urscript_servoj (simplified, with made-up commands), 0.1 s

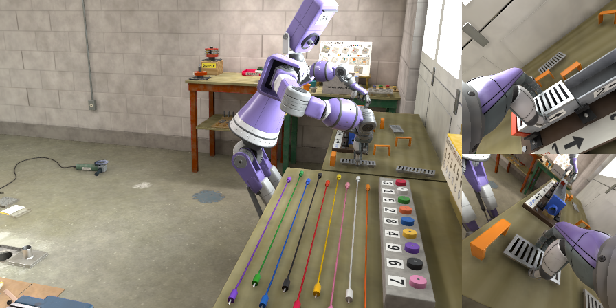R joints 96 76 -90 106 118 -59 -75, 392 -264 906, 0 0 -100, -2 100 0, 47, tips 15 14 124, 24 76 125, 6 77 125, -10 42 56. L joints 143 113 -117 124 71 -60 16, 369 437 984, 0 0 -100, -100 0 0, 47, tips 15 -14 124, 23 -76 125, 6 -76 125, -10 -43 56. Torso joints 450. Base. Camera 400 -2085 1499, -28 91 -31, 96 29 0
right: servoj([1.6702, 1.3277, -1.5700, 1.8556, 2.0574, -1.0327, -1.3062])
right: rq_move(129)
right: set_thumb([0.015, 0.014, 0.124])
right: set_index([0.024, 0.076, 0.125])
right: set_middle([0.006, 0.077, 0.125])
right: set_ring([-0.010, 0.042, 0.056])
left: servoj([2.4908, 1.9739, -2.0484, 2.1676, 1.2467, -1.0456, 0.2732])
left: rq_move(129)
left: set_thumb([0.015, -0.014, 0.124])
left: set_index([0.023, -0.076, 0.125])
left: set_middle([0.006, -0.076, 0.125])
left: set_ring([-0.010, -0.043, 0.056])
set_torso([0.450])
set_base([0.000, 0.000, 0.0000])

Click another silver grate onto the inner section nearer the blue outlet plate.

right: rq_move(168)
right: set_thumb([0.018, 0.050, 0.115])
right: set_index([0.022, 0.058, 0.122])
right: set_middle([0.006, 0.059, 0.120])
left: servoj([2.4916, 1.9715, -2.0287, 2.1699, 1.2595, -1.0632, 0.2720])
left: rq_move(169)
left: set_thumb([0.017, -0.050, 0.115])
left: set_index([0.022, -0.060, 0.122])
left: set_middle([0.005, -0.058, 0.120])
left: set_ring([-0.010, -0.042, 0.056])
